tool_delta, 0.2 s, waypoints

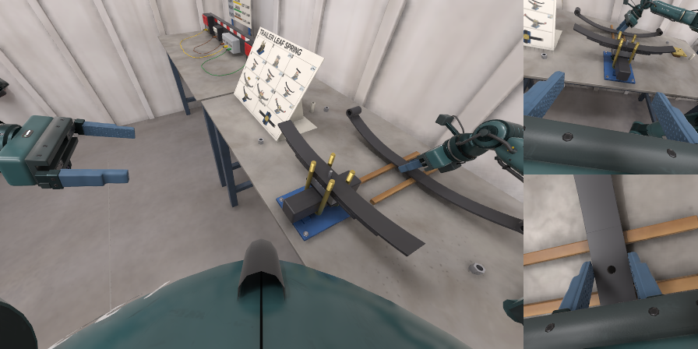R 459 449 439, -23 87 43, 88 0 47, 44. L -231 225 253, 89 34 30, 33 -4 -94, 110. Base. Head 0 48. Camera 483, 0 74 67, 100 0 0

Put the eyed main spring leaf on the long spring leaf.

R515500474499502500490 L500501498500500500500 E500499
